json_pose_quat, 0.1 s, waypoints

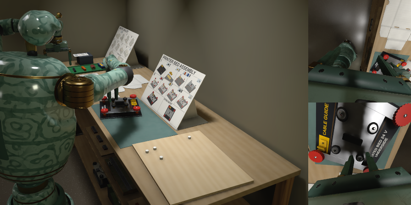R 584 18 49, 0 0 -100, -97 24 0, 36. L 463 286 239, 0 0 -100, 78 -62 0, 110. Base. Camera -611 -983 720, 78 48 -41, 52 -85 1
{"right": {"position": [0.584, 0.018, 0.049], "rotation": [0.001, -0.615, 0.788, 0.000], "gripper": 0.036}, "left": {"position": [0.463, 0.286, 0.239], "rotation": [0.002, -0.900, -0.436, 0.000], "gripper": 0.110}, "base": [0.000, 0.000, 0.000]}

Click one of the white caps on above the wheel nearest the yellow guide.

{"right": {"position": [0.584, 0.018, 0.069], "rotation": [0.001, -0.618, 0.786, 0.002]}, "left": {"rotation": [0.005, -0.901, -0.435, 0.000]}}
